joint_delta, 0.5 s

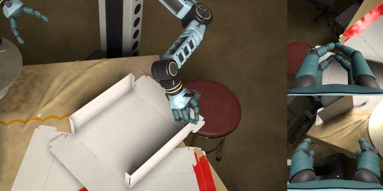R joints 18 34 -22 117 88 -78 68, 408 -42 901, -1 85 -52, 89 -23 -39, 112, tips 19 -66 131, 19 66 131, -19 66 131, -19 -66 131. L joints -20 65 24 96 -150 93 -3, 358 670 848, -2 60 -80, 100 5 2, 0, tips 19 5 131, 19 -8 130, -19 -7 131, -19 7 131. Torso joints 628. Camera 1029 861 1849, -52 -31 -80, -57 82 6

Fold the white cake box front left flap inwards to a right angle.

R501500501501501499501500 L547555426458553524570515t500510501i500492501m500492500r500509500 T499
